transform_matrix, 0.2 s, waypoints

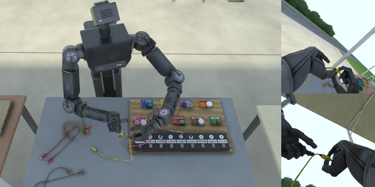R 594 -67 340, 100 -2 5, -5 -14 99, 3, tips 15 27 90, 15 49 92, 5 37 56, -8 35 49, -18 34 45. L 606 -15 348, -34 -93 -15, -94 34 2, 15, tips 13 -20 105, 13 -59 105, 6 -37 62, -8 -34 56, -17 -33 50. Base. Camera 1162 -169 1436, -57 21 -79, 31 95 3
right matrix: 0.016 -0.055 0.998 0.594 0.990 -0.141 -0.023 -0.067 0.142 0.988 0.052 0.340; gripper: 0.003; thumb: 0.015 0.027 0.090; index: 0.015 0.049 0.092; middle: 0.005 0.037 0.056; ring: -0.008 0.035 0.049; little: -0.018 0.034 0.045
left matrix: -0.028 -0.941 -0.337 0.606 -0.145 0.338 -0.930 -0.015 0.989 0.023 -0.146 0.348; gripper: 0.015; thumb: 0.013 -0.020 0.105; index: 0.013 -0.059 0.105; middle: 0.006 -0.037 0.062; ring: -0.008 -0.034 0.056; little: -0.017 -0.033 0.050
base: 0.000 0.000 0.000

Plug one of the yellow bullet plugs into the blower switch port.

right gripper: 0.000; thumb: 0.016 0.031 0.089; index: 0.016 0.045 0.090; little: -0.018 0.034 0.044
left matrix: -0.029 -0.938 -0.346 0.603 -0.144 0.346 -0.927 -0.022 0.989 0.023 -0.145 0.345; ring: -0.008 -0.034 0.055
